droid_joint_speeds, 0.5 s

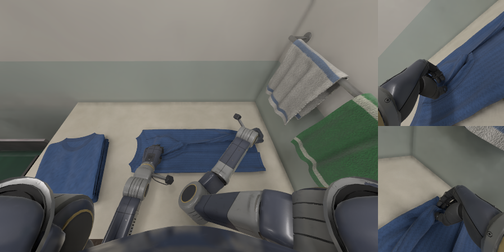R joints -66 39 101 102 -50 -49 38, 468 -328 837, 27 0 -96, 34 -94 9, 17, tips 14 30 124, 21 62 125, 4 63 125, -13 62 122, -27 64 109. L joints -1 -38 -8 122 -13 -25 9, 361 146 840, 38 -3 -93, -92 8 -38, 15, tips 15 -31 125, 21 -61 125, 4 -62 125, -12 -61 121, -28 -63 109. Torso joints 604. Base. Head 0 54. Camera 104 0 1455, 58 0 -81, 0 -100 0

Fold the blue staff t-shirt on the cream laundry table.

[0.11, 0.04, -0.10, -0.05, -0.10, -0.09, -0.04, 0.71, 0.001, -0.007, 0.000, 0.000, 0.009, 0.000, 0.000, 0.007, 0.000, 0.000, 0.009, 0.000, 0.000, 0.009, 0.000, -0.03, 0.08, 0.00, 0.08, 0.06, -0.36, -0.04, 0.72, 0.000, 0.007, 0.001, 0.000, -0.009, 0.001, 0.001, -0.009, 0.000, 0.000, -0.009, 0.000, -0.001, -0.008, 0.000, 0.000, 0.000, 0.000, 0.000, 0.00, 0.00]
